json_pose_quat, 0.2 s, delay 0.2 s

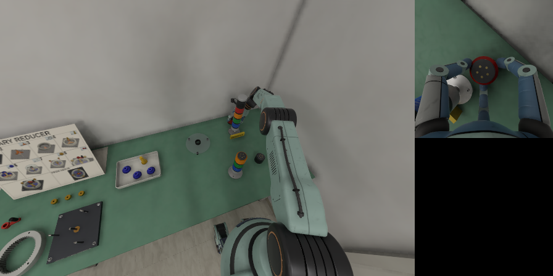R 690 -90 32, 17 44 -88, 36 -86 -36, 49, tips 0 -32 147, 29 17 148, -28 15 147. Base. Camera 44 198 748, 58 -10 -81, -17 -99 0
{"arm": {"position": [0.690, -0.090, 0.032], "rotation": [0.207, -0.957, -0.163, -0.122], "gripper": 0.049, "thumb": [0.000, -0.032, 0.147], "index": [0.029, 0.017, 0.148], "middle": [-0.028, 0.015, 0.147]}, "base": [0.000, 0.000, 0.000]}

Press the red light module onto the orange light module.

{"arm": {"position": [0.690, -0.089, 0.027], "gripper": 0.032, "thumb": [0.000, -0.008, 0.135], "index": [-0.003, -0.001, 0.129], "middle": [0.002, 0.000, 0.131]}}
